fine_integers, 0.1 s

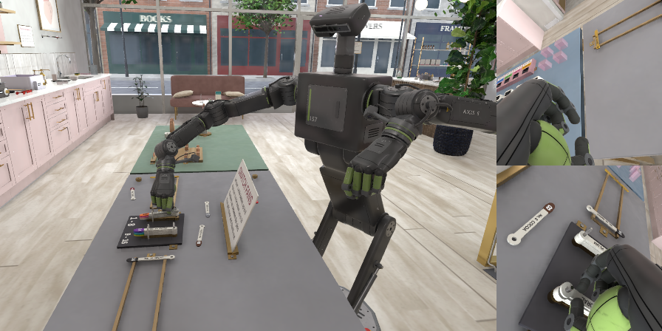R 578 -244 35, 1 1 -100, 56 83 1, 1, tips 19 34 105, 19 57 108, 6 43 67, -10 41 59, -21 40 54. L 427 371 267, 1 0 -100, -98 19 -1, 8, tips 17 -30 107, 18 -64 108, 7 -43 74, -10 -40 66, -22 -39 60. Base. Camera 1037 721 561, -61 -73 -32, -77 64 2
57763,-24379,3463,9109,29974,138,117,1910,3427,10538,1876,5741,10756,619,4348,6651,-1027,4128,5950,-2134,4014,5422,42737,37089,26703,-19876,24212,-57,848,1719,-2996,10652,1759,-6367,10803,665,-4321,7352,-1009,-4028,6619,-2165,-3913,5976,0,0,0

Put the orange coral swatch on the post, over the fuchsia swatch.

57669,-24267,2734,9101,30042,93,132,1908,3325,10640,1878,5729,10751,617,4350,6643,-1050,4152,5916,-2108,3922,5498,42890,37082,26625,-19884,24226,-47,841,1717,-3010,10669,1751,-6356,10793,663,-4361,7315,-1013,-4044,6624,-2095,-3962,5932,-2,-3,4
